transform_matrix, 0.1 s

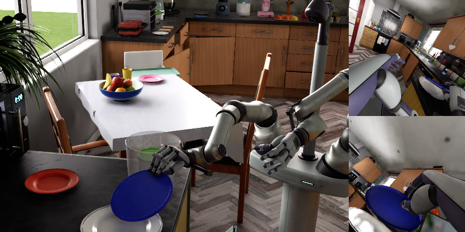R 887 -119 133, 94 -5 -35, 35 7 93, 0, tips 17 46 136, 23 61 137, 5 60 137, -12 57 133. L 648 105 183, 61 -68 -41, -78 -61 -15, 106, tips 17 32 124, 31 -134 125, 6 -135 125, -20 -134 121. Camera 1935 789 846, -73 -59 -35, -63 77 1
right matrix: 0.025 0.352 0.936 0.887 0.996 0.068 -0.052 -0.119 -0.082 0.933 -0.349 0.133; gripper: 0.000; thumb: 0.017 0.046 0.136; index: 0.023 0.061 0.137; middle: 0.005 0.060 0.137; ring: -0.012 0.057 0.133
left matrix: 0.149 -0.776 0.613 0.648 -0.411 -0.612 -0.676 0.105 0.899 -0.151 -0.410 0.183; gripper: 0.106; thumb: 0.017 0.032 0.124; index: 0.031 -0.134 0.125; middle: 0.006 -0.135 0.125; ring: -0.020 -0.134 0.121

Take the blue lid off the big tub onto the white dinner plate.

right matrix: 0.047 0.400 0.915 0.899 0.997 0.040 -0.069 -0.124 -0.065 0.916 -0.396 0.111; thumb: 0.018 0.058 0.132; index: 0.022 0.050 0.133; middle: 0.005 0.057 0.136; ring: -0.012 0.054 0.132
left matrix: 0.148 -0.777 0.612 0.649 -0.411 -0.611 -0.676 0.105 0.900 -0.151 -0.410 0.183; index: 0.030 -0.133 0.124; middle: 0.005 -0.135 0.125; ring: -0.019 -0.135 0.121
